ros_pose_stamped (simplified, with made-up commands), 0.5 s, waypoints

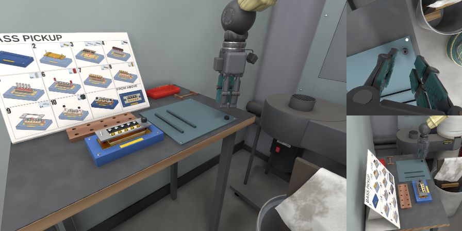R 649 -592 70, 0 0 -100, -64 77 0, 36. Camera 455 -71 274, 55 -71 -44, -79 -62 1
pose: {position: {x: 0.6486, y: -0.5921, z: 0.0703}, orientation: {x: 0.340, y: -0.940, z: -0.002, w: 0.001}}
gripper: {position: 0.0359}

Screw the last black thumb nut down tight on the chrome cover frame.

pose: {position: {x: 0.6427, y: -0.6029, z: 0.0444}, orientation: {x: 0.388, y: -0.922, z: -0.001, w: 0.000}}
